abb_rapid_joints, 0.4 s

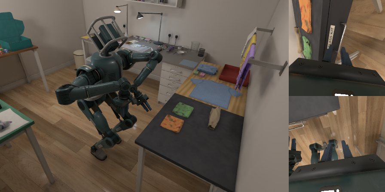R joints 119 63 -106 118 -74 93 54, 387 -265 906, 1 0 -100, -1 -100 0, 31. L joints 111 -2 -137 126 41 -74 56, 410 31 747, 74 -1 -68, -68 0 -74, 26. Torso joints 247. Base. Camera 858 -915 1592, -38 73 -57, 86 50 6
T_ROB_R: MoveAbsJ [118.6,62.6,-105.5,117.8,-74.3,92.6,54.1], vmax, fine, tool0;
T_ROB_R: g_MoveTo 30.5;
T_ROB_L: MoveAbsJ [111.3,-2.4,-136.5,125.5,40.5,-74.3,56.2], vmax, fine, tool0;
T_ROB_L: g_MoveTo 25.6;
Set_torso [246.6];
Set_base [0.0,0.0,0.0];

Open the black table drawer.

T_ROB_R: MoveAbsJ [118.7,62.6,-105.5,117.7,-74.2,92.7,54.1], vmax, fine, tool0;
T_ROB_L: MoveAbsJ [99.4,1.1,-136.9,118.0,32.0,-76.9,51.3], vmax, fine, tool0;
Set_base [0.1,0.0,0.0];
